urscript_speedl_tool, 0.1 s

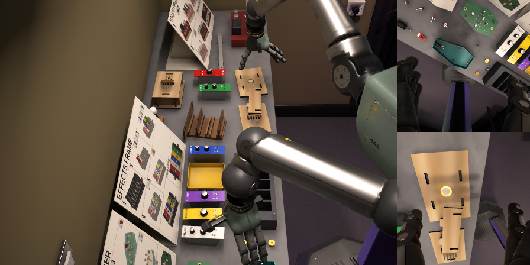R 175 1194 1441, 11 99 1, 99 -11 10, 126, tips 0 -75 145, 23 98 133, 0 76 147, -23 99 132. L 39 976 535, 0 100 0, -41 0 91, 126, tips 0 76 145, 23 -74 147, 0 -74 147, -23 -74 147. Base. Camera 1304, -5 74 67, 100 6 0

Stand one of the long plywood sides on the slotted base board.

speedl(in_tool([-0.075, -0.020, 0.019, 0.07, -0.08, 0.12]), a=5) # right
rq_move(2) # right
set_thumb([0.000, 0.038, 0.003]) # right
set_index([0.000, 0.000, 0.000]) # right
set_middle([0.000, -0.044, 0.001]) # right
set_ring([0.000, 0.000, 0.000]) # right
speedl(in_tool([0.000, 0.000, 0.000, 0.00, 0.00, 0.00]), a=5) # left
rq_move(0) # left
set_thumb([0.000, 0.000, 0.000]) # left
set_index([0.000, 0.000, 0.000]) # left
set_middle([0.000, 0.000, 0.000]) # left
set_ring([0.000, 0.000, 0.000]) # left
set_base([0.000, 0.000, 0.00])
